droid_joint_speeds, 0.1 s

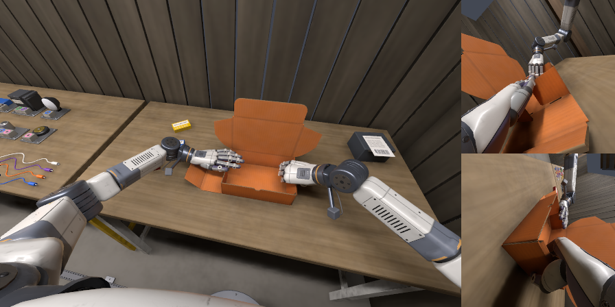R joints 34 47 -50 109 62 -49 -53, 534 -139 32, 51 -2 -86, 4 100 0, 11, tips 15 32 123, 21 58 125, 4 58 125, -12 63 121, -28 88 109. L joints 41 39 -56 70 133 -63 -92, 534 118 4, -3 -58 -81, -7 81 -58, 25, tips 48 -107 72, 26 -141 101, 4 -153 102, -18 -145 97, -40 -120 86. Torso joints 681. Base. Camera 124 14 591, 66 11 -74, 17 -99 0

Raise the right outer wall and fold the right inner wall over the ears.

[-0.34, 0.09, 0.07, 0.27, -0.82, 0.45, 0.14, 1.00, -0.001, 0.015, -0.009, -0.001, -0.012, 0.000, 0.007, -0.014, -0.001, 0.000, 0.000, 0.000, 0.000, 0.000, 0.000, 0.00, 0.00, 0.00, 0.01, 0.00, 0.00, 0.00, 0.71, -0.014, 0.001, 0.010, 0.000, 0.000, 0.000, 0.000, 0.000, 0.000, 0.000, 0.000, 0.000, 0.000, -0.011, -0.004, 0.001, 0.000, 0.000, 0.00]
